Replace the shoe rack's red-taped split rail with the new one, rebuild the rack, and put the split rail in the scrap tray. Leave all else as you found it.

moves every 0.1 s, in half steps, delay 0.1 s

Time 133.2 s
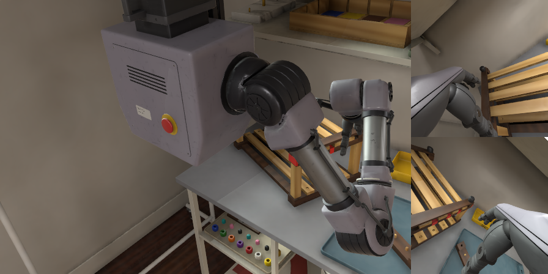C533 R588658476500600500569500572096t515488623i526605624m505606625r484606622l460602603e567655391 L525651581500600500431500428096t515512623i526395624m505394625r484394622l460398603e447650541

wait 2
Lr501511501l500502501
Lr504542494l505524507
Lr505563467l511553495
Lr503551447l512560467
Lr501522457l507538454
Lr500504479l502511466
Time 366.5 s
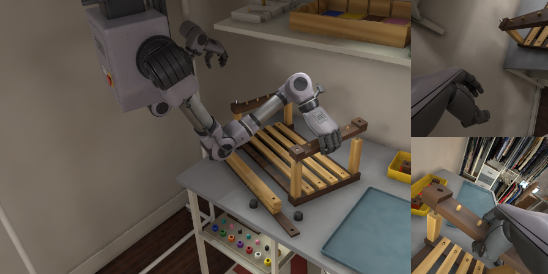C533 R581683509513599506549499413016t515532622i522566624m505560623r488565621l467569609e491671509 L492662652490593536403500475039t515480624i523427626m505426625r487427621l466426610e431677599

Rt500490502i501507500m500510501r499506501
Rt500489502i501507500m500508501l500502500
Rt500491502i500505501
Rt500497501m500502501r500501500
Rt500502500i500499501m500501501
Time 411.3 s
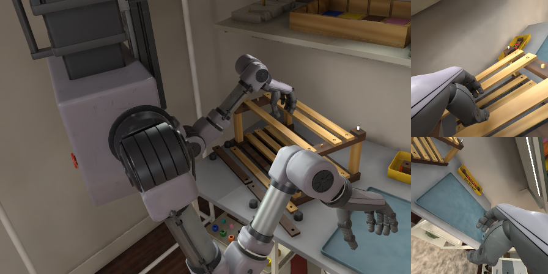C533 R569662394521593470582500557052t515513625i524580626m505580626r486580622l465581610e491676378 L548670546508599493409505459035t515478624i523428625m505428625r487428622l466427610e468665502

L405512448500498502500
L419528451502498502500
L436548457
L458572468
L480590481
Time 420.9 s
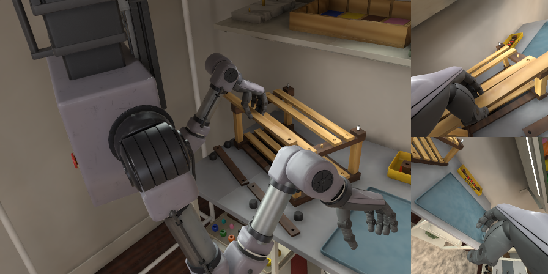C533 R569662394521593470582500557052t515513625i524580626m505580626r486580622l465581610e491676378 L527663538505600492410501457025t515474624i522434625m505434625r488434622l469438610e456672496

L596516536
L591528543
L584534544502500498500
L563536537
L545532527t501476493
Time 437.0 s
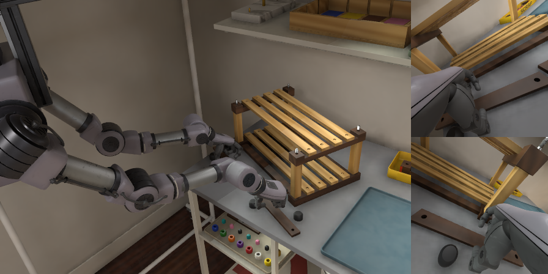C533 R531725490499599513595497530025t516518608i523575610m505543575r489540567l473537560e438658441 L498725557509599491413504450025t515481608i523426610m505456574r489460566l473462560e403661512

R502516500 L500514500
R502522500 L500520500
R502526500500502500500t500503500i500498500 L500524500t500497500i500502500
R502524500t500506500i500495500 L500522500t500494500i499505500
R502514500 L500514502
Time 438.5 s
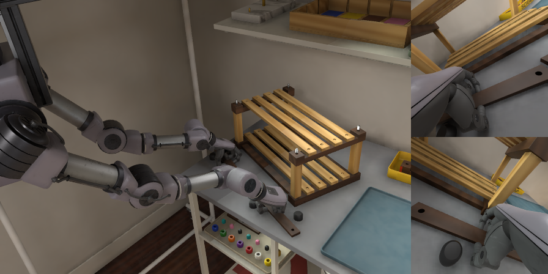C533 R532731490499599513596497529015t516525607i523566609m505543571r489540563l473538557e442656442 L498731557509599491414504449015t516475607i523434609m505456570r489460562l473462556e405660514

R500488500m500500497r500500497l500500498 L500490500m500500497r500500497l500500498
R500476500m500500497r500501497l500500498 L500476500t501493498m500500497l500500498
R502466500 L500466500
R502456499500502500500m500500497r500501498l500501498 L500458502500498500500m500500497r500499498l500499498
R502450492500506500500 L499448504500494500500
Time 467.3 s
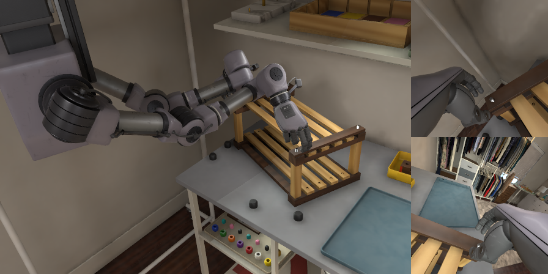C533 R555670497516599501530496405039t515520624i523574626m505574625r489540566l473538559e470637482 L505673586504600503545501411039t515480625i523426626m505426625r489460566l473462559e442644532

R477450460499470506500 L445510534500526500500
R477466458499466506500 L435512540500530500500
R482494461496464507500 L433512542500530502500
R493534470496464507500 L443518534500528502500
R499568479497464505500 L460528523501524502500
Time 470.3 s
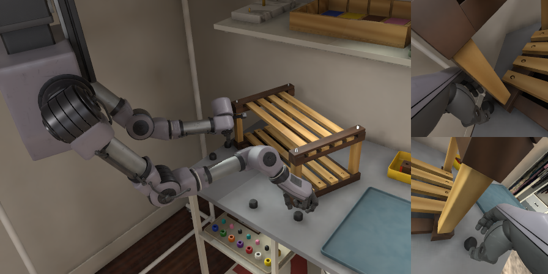C533 R552718478500600500598500478039t515520624i523574626m505574625r489540566l473538559e451668456 L499718589500600500504500400039t515480625i523426626m505426625r489460566l473462559e425661532

R498516501 L499514498
R496526501 L497524497
R498528501 L497528497
R498528500 L498526500
R500522500t500502500i500497500m500498500 L500522500t500498500i500502500m500502500
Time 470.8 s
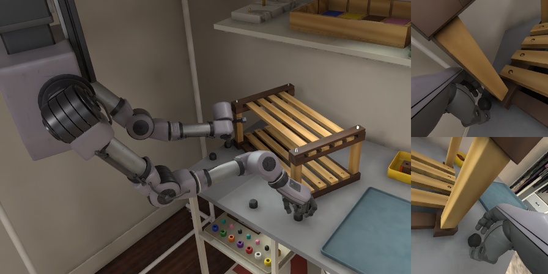C533 R551723478500600499598500478039t515520624i523574626m505574625r489540566l473538559e451668456 L499723589500600501504500400039t515480625i523426626m505426625r489460566l473462559e425661532

R500514500t500505500i499494500m500495500 L500516500t500495500i499506500m500506500
R502508500t500508500i499491500m500492500 L500508500t500492500i499509500m500509500
Rt500510500i499494500m500490500 Lt500489500i499506500m500510500
R500500500t500504500i499494500m500495500 Lt500495500i499506500m500505500
Rt500501499i500498499m500499499 Lt500500499i500502500m500501500
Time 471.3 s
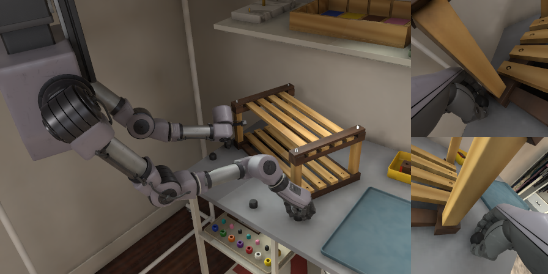C533 R551726478500600500598500478024t515527625i522566626m505566626r489540566l473538559e451668456 L499726589500600501504501400023t515473625i522434626m505434626r489460566l473462559e425661533

Rt501511496i500494498m500495497r500500499l500500499 Lt500490497i499507498m500505497r500500499l500500499
Rt502522493i499490497m500490496r500500497l500500497 Lt502478492i499510496m500510495r500500497l500500497
Lt503471489i499513495m500513494
Rt502519495r500500497 Lt502480494i499509497m500509497r500500497
Rr500500497l500500498 Lt502482495r500500497l500500498
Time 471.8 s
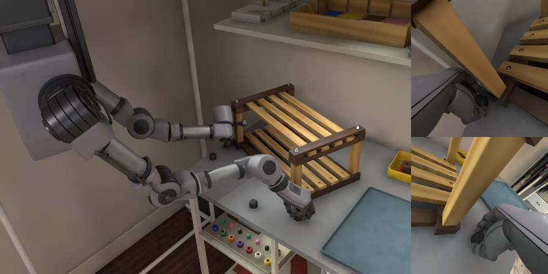C533 R551726478500600500598500478021t515529624i522564625m505565625r489540563l473538557e451668456 L499726589500600501504500400020t515471624i522437625m505435625r489460563l473462556e425661533

R500498500m500490496l500500498 Ll500500498
R500494500r500500497l500500498 L500494500r500500497l500500498
R500488500t502518494l500501498 L500486500r500499497l500499498
R500476500r500501497l500501498 L500476500
R500466500 L500468500r500499498l500499498
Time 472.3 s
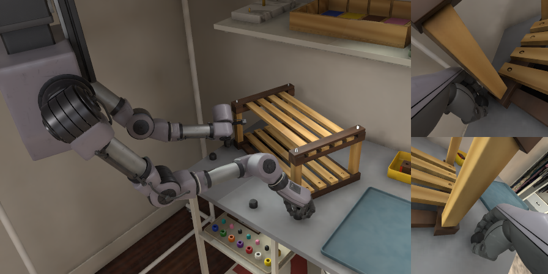C533 R551724478500600500598500478020t515529624i522564625m505565625r489540559l473538554e451668456 L498724589500600500504500400021t515471624i522437625m505435625r489460558l473462554e425661533

R502460500500496500500r500501498l500501498 L500460502500498500500
R501454502500492500500 L495456503501496502500
R503440503499484498500 L490448508503492503500r500499499l500499499
R507426504499474496500r500501499l500501499 L483440512505486505500
R509418504499468496500 L479432518506480508500
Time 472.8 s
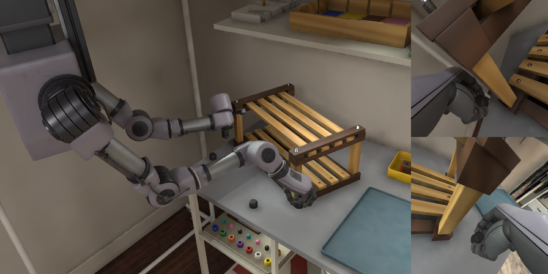C533 R551711478501600499599499487020t515529624i522564625m505565625r488541557l472539551e450669456 L497712590499600502509502400021t515471624i522437625m505435625r488458557l472461552e425661531

R509414504499464496500 L479430520508478508500t502479493i499510497m500511496r500499499l500499499
R509412506501462496500 L477428521508478508500t503476492i499511497m500512495
R509412506501462496500t502519494i499490497r500501500 L475430521506478508500t503473490i499513496m500513494
R509414504501464496500t502522492i499489496m500488495 L477430521506478508500
R509412504501464494500t502520494i499490497m500489496 L477430521506480510500t503474490
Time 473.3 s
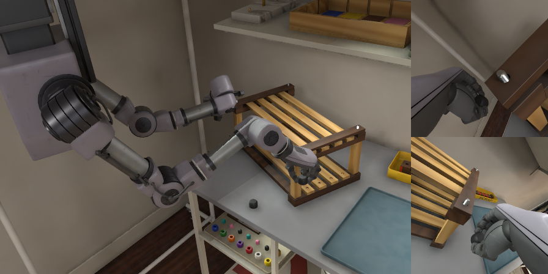C533 R554688480506600500598494521020t515529624i522564625m505565625r488543556l472540551e453668454 L490693596492599507528510404020t515471624i522437625m505435625r488457555l472460551e428659533

R509414504501464494500t502519494 L477430519506480510500
R507422504501466496500t503522493i499489497m500488495 L479436518506480510500
R505442503500474498500t503520494i499490497m500489496 L484454515504484507500
R503464503502484499500t502518494i499491497m500490496 L489472510501490504500
R500486500
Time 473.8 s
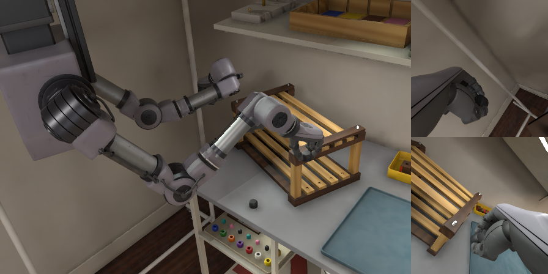C533 R556669481509599503588490547020t515529624i522564625m505565625r488543556l472540551e463663451 L485678600483598510542516411020t515471624i522436625m505435625r488457555l472460551e432654537

hold
L500500500
hold
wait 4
R502502500
hold
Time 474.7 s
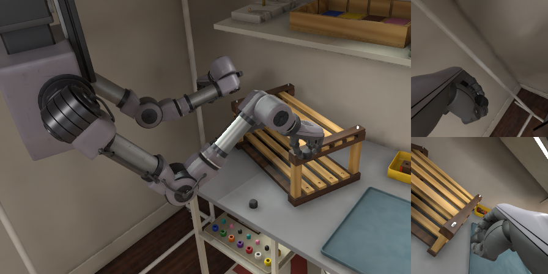C533 R556668481509599504587490548020t515529624i522563625m505565625r488543556l472540551e464663450 L484677601483598510543516411020t515471624i522436625m505435625r488457555l472460551e433654538

R500500500
hold
B504500500
B513500500
B526499501
B539499501
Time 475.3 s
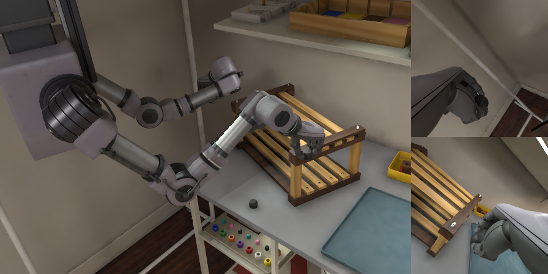C533 R558668482509599504587490548020t515529624i522563625m505565625r488543556l472540551e466663451 L486677601483598510543516411020t515471624i522436625m505435625r488457555l472460551e435654539

B550499501
B559499501
L504498501 B563499501
B562499501
B560499501
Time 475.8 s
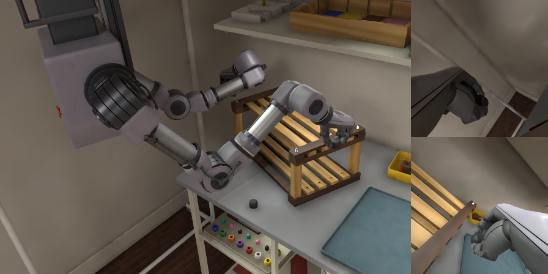C533 R583668493510599504587489549020t515529624i522563625m505565625r488543556l472540551e491663462 L511676613483598510543516411020t515471624i522436625m505435625r488457555l472460551e459654550

B554499501
B545499501
B534499501
B520499500
hold
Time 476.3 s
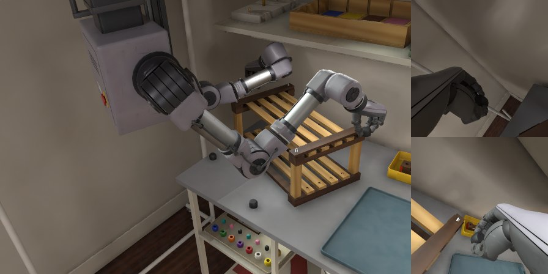C533 R608668505510599504586490549020t515529624i522563625m505565625r488543556l472540551e516663473 L535676624483598510544516412020t515471624i522436625m505435625r488457555l472460551e484654561

hold
hold
hold
hold
hold
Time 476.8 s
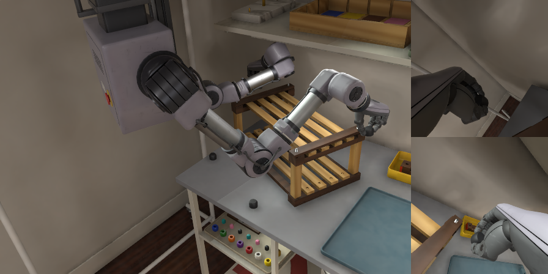C533 R609668505509599504587490549020t515529624i522563625m505565625r488543556l472540551e517663473 L536677624483598510544516412020t515471624i522436625m505435625r488457555l472460551e485654561

R498498508500496500500 L496490491503498497500
R494496517500490498500 L497480479506498491500
R491494531502482499500 L510472467509496490500
R488494540502476499500 L531468464509496490500
R494492544503472497500 L565468468506498493500
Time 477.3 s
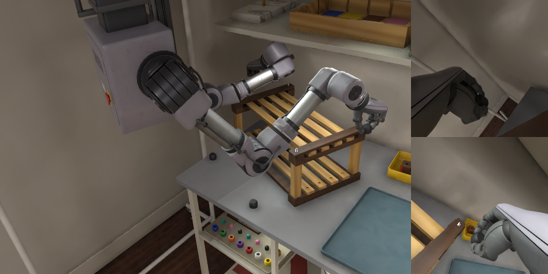C533 R607667509510599506583489555020t515529624i522563625m505565625r488543556l472540551e517663475 L537673620487598513546518413020t515471624i522436625m505435625r488457555l472460551e485654557

R498494541503470497500 L589476474
R508496535502472499500 L598482478499500498500
R516502528502476499500t503518495 L595484480497500495500
R517506516502482500500t503521493i499490497m500489495 L567494485493500494500
R508512508500490502500t503518495i499492498m500490496 L539504493489500493500
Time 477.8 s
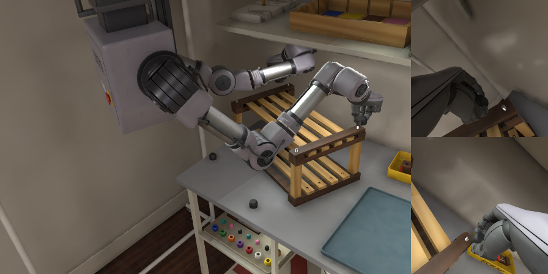C533 R608666519510599510566486574020t515529624i522563625m505565625r488543556l472540551e521659477 L559667613491598515548518414020t515471624i522436625m505435625r488457555l472460551e499636558

R503510503500496502500 L517508498491500494500
Rt502518494 L506504501495500495500
L502502500
hold
hold
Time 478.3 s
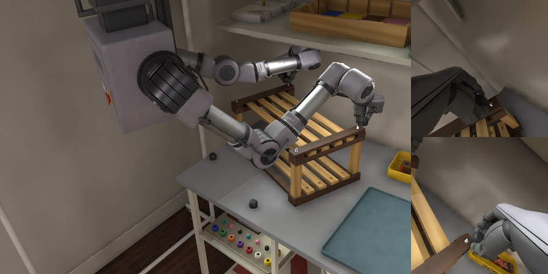C533 R610668520508599510562487577020t516529624i522564625m505565625r488543556l472540551e522658477 L564668612495599510548511413020t515471624i522436625m505435625r488457555l472460551e502630559

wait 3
R498500500
hold
Rt500518495i499491497
hold
hold
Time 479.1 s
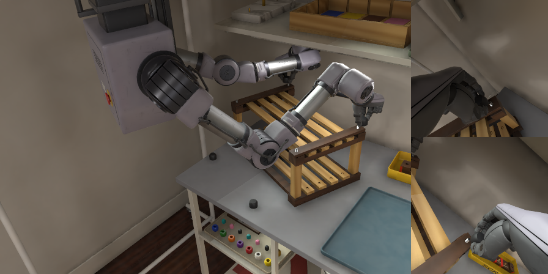C533 R609668520508599510563487577020t516529624i522564625m505565625r488543556l472540551e522658477 L564668612495599510548511413020t515471624i522436625m505435625r488457555l472460551e502630559

R497500503498500501500 L502500500498502500500
R495502505497502503500 L505502503496504499500
R490504508495504503500 L509506506495504497500
R487508509493506504500 L511508507493502496500
R489510510492504506500 L509510506493498496500
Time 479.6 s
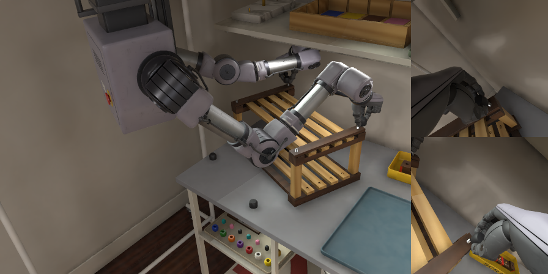C533 R608668521507599508564489576020t514529624i522563625m505565625r488543556l472540551e521658479 L565668612496600507547508412020t515471624i522436625m505435625r488457555l472460551e502630560

R496508509490502508500 L507508506493496496500
R499510506490500508500t503519494 L503510503493494494500
R499512504492500506500 L499512504495492497500
R500510498 L498512501
R500510498t503520494m500490496 L500506500498498500500t503475491i499514495m500514494
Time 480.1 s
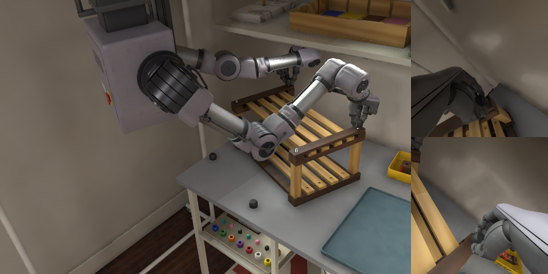C533 R606671523501600500566499575020t514529624i522563625m505565625r488543556l472540551e522656483 L567671614500600501550501414020t515470624i522436625m505435625r488457555l472460550e503627563

R500510500500500502500t503523492i499490497m500489495 L500504498
R498510500t503526491i499489497m500488495
Rt503527490i499488496m500487495
hold
hold
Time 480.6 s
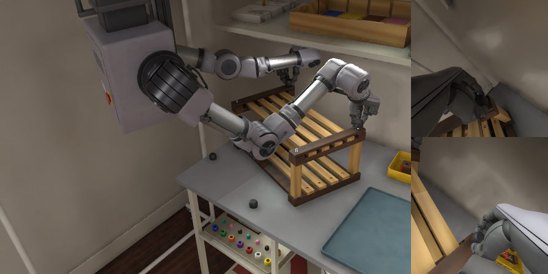C533 R607671523500600500566500575020t515529624i522563625m505565624r488543556l472540551e522656483 L567672613500600500551500414020t515471624i522437625m505435625r488457555l472460551e503627563

R497502497502500499500
R497496497505500495500
R500490492510500492500
R505482489513500491500t503518494i499492497m500490496
R509484488510500492500
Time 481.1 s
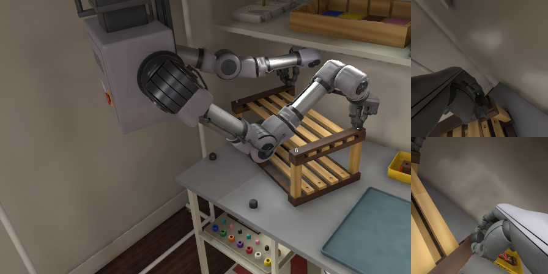C533 R607670522504600504566495575020t515529624i522563625m505565625r488543556l472540551e521657482 L567672613500600500551500414020t515471624i522437625m505436625r488457555l472460551e503627563

R509490490508500494500
R506496491
hold
hold
hold
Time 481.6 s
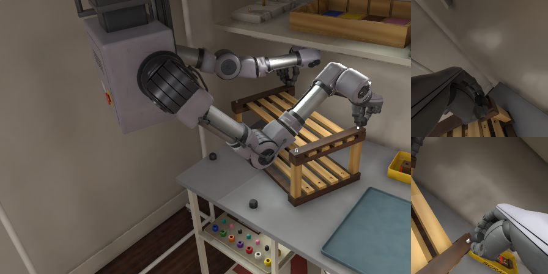C533 R609668520508599509565487575020t516529624i522564625m505565625r488543556l472540551e521659478 L567672613500600500551500414020t515471624i522437625m505436625r488457555l472460551e503627563

hold
R500500502
R497502503498500501500
R496504507495500503500
R493506511495500505500t501518495
R496508509492500508500
R499510506490500508500
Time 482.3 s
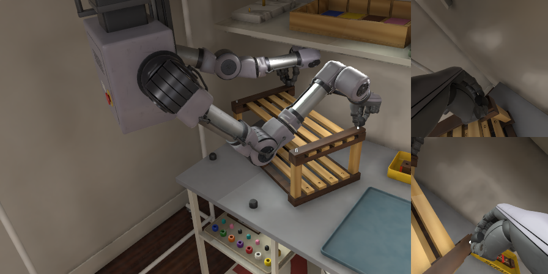C533 R607669522506600506566492575020t515529624i522564625m505565625r488543556l472540551e521658480 L567672613500600500551500414020t515471624i522437625m505436625r488457555l472460551e503627563

R501510504490500506500 L500502500
R499512504492500506500
R500510500
R500508500
hold
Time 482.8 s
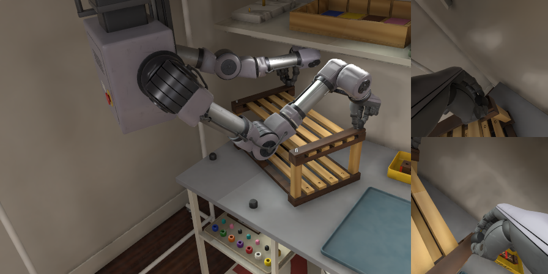C533 R607672522500600500566500575020t515529624i522564625m505565625r488543556l472540551e522655483 L567672613500600500551500414020t515471624i522437625m505436625r488457555l472460551e503627563

Rt502520494
R500502498t502518494
hold
R500502498500504500500i500493498m500491496 L500504500500506500500t504476491i499512496m500512495
R502502500500528500500i500492498 L500504500500528500500t503478492i499511496m500511495
R502500500500556500500t501515496i500494499m500492497 L499502498500556500500t503480494i499510497m500510496
R500500502500582500500 L496502499500582500500t502481494
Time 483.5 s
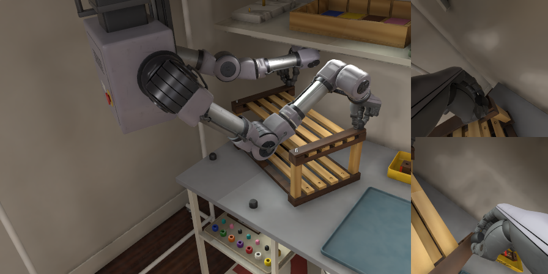C533 R608672522500600500572500569020t515529624i522563625m505565625r488543556l472540551e521656484 L567672614500600500544500410020t516471624i522437625m505436625r488457555l472460551e502630562

R501500502500600500500t502516495i500493498m500491497 L497502497500600500500i499510497m500509497
R501500502500608500500t502518495i500492498 L494502499500608500500t501482494i499509497m500508497
R501500502498610500500t503518494m500490496 L496502499502610500500t500482495
R501500502498610500500 L496502499502610499500t500483495
R501500502498610500500t503517495 L496500499500610498500
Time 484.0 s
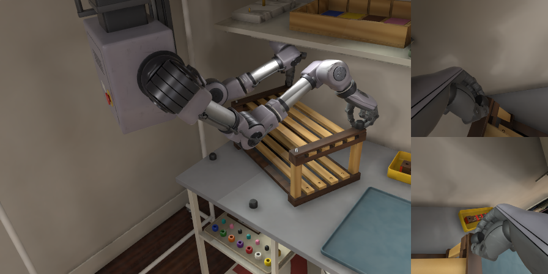C533 R608672522499600501599501490021t514529624i522564625m505565625r488543556l472540551e514653498 L566672613500600500460499408020t517471624i522436625m505436625r488457555l472460551e488651556

R502500500498610500500 L496500499500612498500
R502498500498604500500 L498500501500606500500
R502498500498592500500 L498500501500592500500i500508498
R502498500500572500500t502513496i500494498m500493497 L498498501500574498500t500487496i500506498m500506498
R501498496500544500500t500504499i500498499m500498499 L498498500500548498500t500496499i500502499m500502499
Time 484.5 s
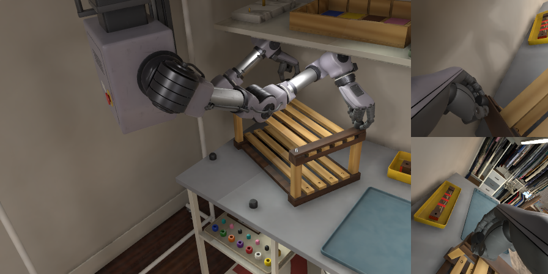C533 R609672523500600500549500413021t515529624i522564625m505565625r488543556l472540551e525634505 L566672613500600500402500479020t516472624i522437625m505436625r488457555l472460551e481656569

R500498498500520500500t500499500i500501500m500501500 L500500500500522500500t500501500i500500499m500500499
R500498500500506500500 L500500500i500499500m500499500
R500498500500496500500i500501500m500501500 L500500500498496500500t500501500
R500502502500470500500t501500500i500501500m500501500 L500500500498470500500i500499500m500499500
R500502502502440500500t500498500i500503500m500503500 L500500500500440500500t500503500i500497500m500497500
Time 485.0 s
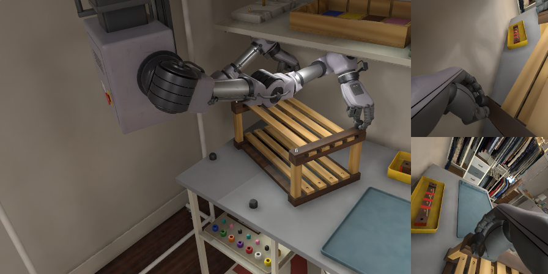C533 R609672522500600500531499405024t515527624i522565625m505567625r488543556l472540551e530626506 L566672613500600500400500500024t517474624i522435625m505434625r488457555l472460551e481655574

R498502500500414500500t500496500i500504500m500504500 L500502498500414500500t500504500i500496500m500496500
R496500499500400500500 L502500499500400500500t500503500
R496500499500394500500t500498500i500503500m500501500r500499502l500499502 L502500500500394500500i500498500r500501502l500501501
R498500500500390500500r500498505l500499504 L504498501502390500500t499500500r500501505l500501504
R499500498498394500500r500497507l500499504 L504500501501392502500i500499500m500499500r500502507l500501505
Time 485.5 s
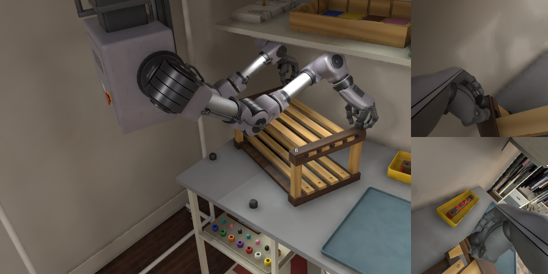C533 R608672523499600500589501454032t515523624i522569625m505571625r488543556l472540551e516648502 L566672613501600499429499430032t517477624i522431625m505430625r488457556l472460551e484655559

R499500498500392498500r500498506l500499505 L504498501502390500500t499500500r500502506l500501505
R500500500500394500500r500499505l500499504 L502498500502394500500r500501505l500501504
R500500498500394500500t500501500i500498500m500499500l500499504 L502498500502396500500t499498500m500501500r500500504l500502504
R500496498502408500500t500505500i500495500m500495500r500500502 L503498503502408500500t499495500i500504500m500505500
R500498498502426500500t500508500m500492500 L501498502500426500500t500492500i499507500m500508500r500500501
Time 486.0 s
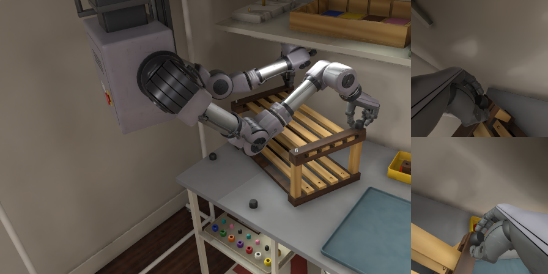C533 R608672522500600499588500548032t515523624i523570625m505571625r489540565l473538558e517656489 L567672613501600500518500402033t515477624i523430625m505429625r489460565l473462558e497640558

R500500500501456502500t500504500i500495500m500495500 L497500503500456500500t500496500i499509500m500504500
R500500500501478502500t500499500i500499500m500495500 L498500501500480500500t500501500i500504500m500499500
Rt500506498i500496499m500498499r500500499 Lt501496499i500499500m500502499
R498500500500504502500t501514496i499494498m500495498r500500497l500500498 L500500500498504501500t502488497i500502499m500506498r500500498l500499499
R498500500500532502500t502520494i499491497m500493496 L500500498500530502500t502487497i500503499r500500497l500500497
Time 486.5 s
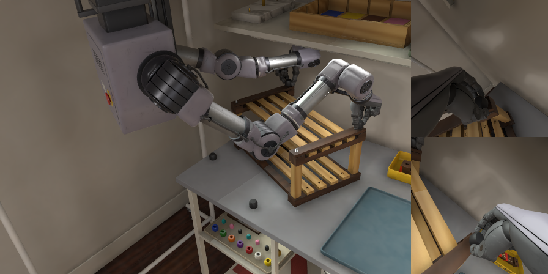C533 R608672522500600500564500577024t515526624i522566626m505565626r489540566l473538559e523655482 L567672614501600501553500415026t514475625i522436625m505433625r489460566l473463559e503627563

R500500502500562500500r500500497l500500497 L500500498500560500500t501490498
R500500502500586500500t502518495i499490497m500492497r500500497 L499502498500586500500t500489497i500505498m500506498r500500497l500500498
R501500502500602500500l500500498 L498500500500602500500t500487497i500506498m500507498r500500497l500500498
R501500502498608500500r500500497l500500498 L496500499502606499500t500485496i499507498l500500498
R501500502498610500500 L496500499502610499500t500483495m500508497r500500497l500500498
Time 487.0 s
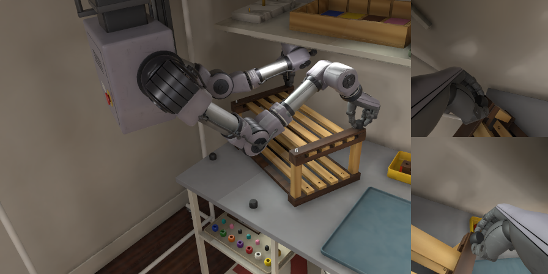C533 R608672522499600501596501529021t514529624i522565625m505564625r489540561l473538556e515656492 L567672613500600499498499400023t516473624i522435625m505434625r489460561l473462556e494644557

R501500502498608500500t504517495r500501497l500501498 L498500500500608500500t500482495i499508498m500509497l500499498
R503500503498608500500 L498500500500608500500i499509498r500499497l500499498
R503500503499610498500r500501498l500501498 L498500501500608500500l500499498
R502500500499606498500 L500500502500604500500r500499498l500499498
R502500500498592500500 L500500502500592500500
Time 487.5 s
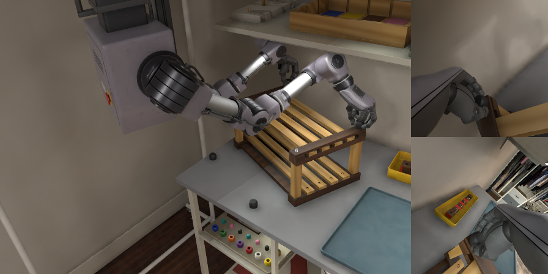C533 R608672523500600501576501435021t514528624i522565625m505564625r488541557l473539553e519644503 L566672613500600500415500448022t515472624i522435625m505434625r488459557l473462553e483656561

R502500500500574502500t503513496i499493498m500494498r500501499l500501499 L500500500498574500500t500486496i500506498m500507497r500499499
R500498498500546500500t501505499i500498499m500498499r500501500l500501500 L500500500498546500500t500495499i500502499m500502499r500500501
R500498498498520500500t500499500i500501500m500501500r500500501l500500501 L500500502498518500500t500501500i500499500m500499500l500501501
Rr500499501l500499501 L500500500498506501500
R502500500500498500500t500499500i500501500m500501500 L500500500498498501500t500501500i500499500m500499500
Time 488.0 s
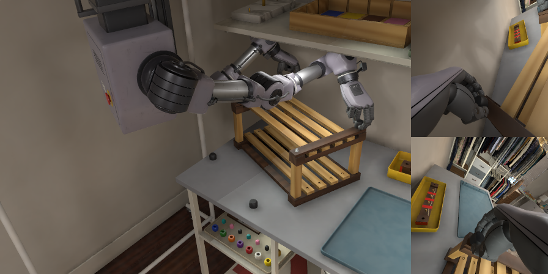C533 R609672522500600500531500405023t514527624i522566625m505565625r488542557l472540552e530626506 L566672613501600501400501500024t515473624i522434625m505433626r488458557l473461552e481655573

R500502500502470500500i500501500m500501500 L500500500498470500500
R498500501502440500500t500497500i500503500m500503500 L500502500500438500500t500503500i500497500m500497500
R496502499500414500500m500503500 L500502498500414500500t500504500i500497500m500497500
R498500500498398500500 L502500499500398500500t500503500m500497500
R498500500498392500500r500500501l500500501 L504500499500392500500i500498500r500501502l500500502
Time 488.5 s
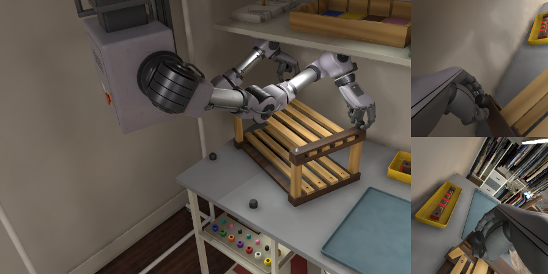C533 R609672523500600501564501423030t514524624i522569625m505569625r488541557l473539553e522640504 L566672613500600500407500464031t515476624i522431625m505430626r488458557l473462552e482656565

R498500500500392500500t501499500m500501500r500499504l500499503 L504500499500390500500r500501505l500500504
R499500498500392500500i500501500r500499506l500499505 L504498501502390500500r500501506l500501505
R499498498500392500500r500499506 L504498501502390500500r500501505l500501504
R498498500500394500500r500500504l500500503 L504500501502394500500r500500504l500500503
R500498500500394500500t501501500i500499500m500498500r500500503l500500502 L503498503500394502500t500498500i500501500m500502500l500500502
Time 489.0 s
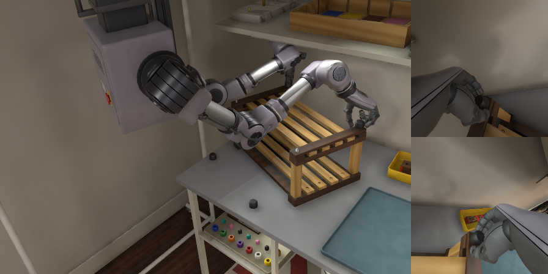C533 R608672522500600500599500511032t514523624i523571625m505570625r489540563l473538557e514655495 L566672613501600499480499402034t515478624i523429625m505429626r489460563l473463557e491648556

R500498498502408500500t501504500i500495500m500495500 L502498500500408502500t500494500i500505500m500506500
R500498498502428500500t500508500i499492500 L500498502502428500500t500495500
R498500500501458502500t500509500i500496500m500495500 L498500501500460500500t500495500i500505500m500506500
Rt500498500i500498500m500498500 L498500501500484500500t500498500i500505500m500501499
Rt500504499i500497499m500497499r500500499 Lt500500499i500505500
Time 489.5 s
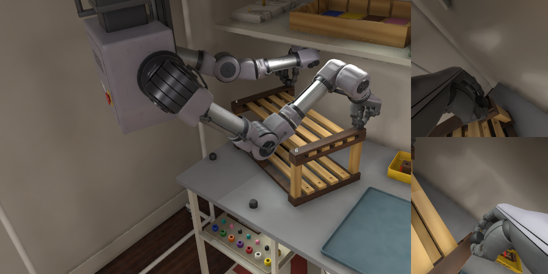C533 R608672522501600500567500575024t515527624i522566626m505566625r489540566l473538559e522655483 L567672613500600500550500413025t515474625i522434625m505434626r489460566l473463559e503628563

Rt501512496i500494498m500494497r500500497l500500497 L500500500t501492498i500502499m500505498
R500502498500504500500 L500500500500506500500t502486496i500503498m500507498r500500497l500500498
R500500500500528500500m500495498r500500497 L500500498500528500500t501487497
R500500502500556500500t501512497i500494499m500494498r500500497l500500498 L500500498500556500500t501487497i500504499m500507498r500500497l500500497
R500500502500582500500t501513497m500493498l500500498 L500500500500580500500r500500497
